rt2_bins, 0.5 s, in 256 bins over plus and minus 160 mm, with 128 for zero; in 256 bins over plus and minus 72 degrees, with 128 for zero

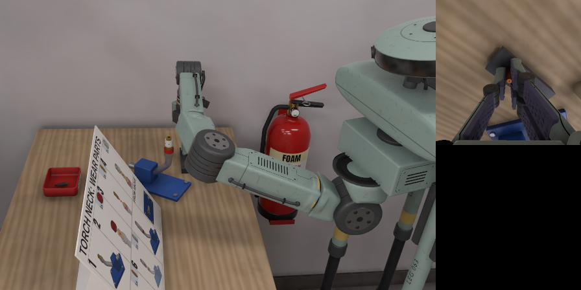R 470 -493 40, 0 0 -100, -43 90 0, 6. Base. Camera 904 709 863, -35 -77 -54, -93 38 6

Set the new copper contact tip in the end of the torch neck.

0 128 128 171 128 128 135 247 128 128 128
